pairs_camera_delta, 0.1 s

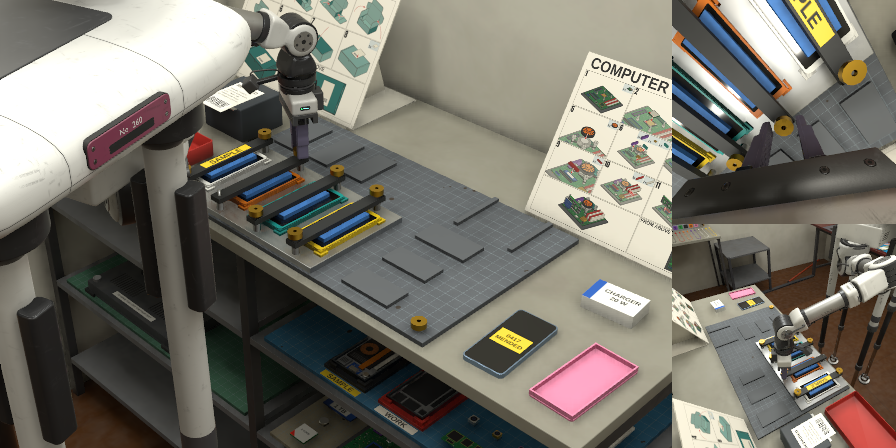R -67 -144 2087, 2 84 54, -27 -51 81, 33. Base. Camera 1929, -2 -84 -54

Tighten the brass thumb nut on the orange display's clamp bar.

position x=+0 y=+0 z=+0 grip=-20 | base forward=+0 left=+0 turn_left=+0.0
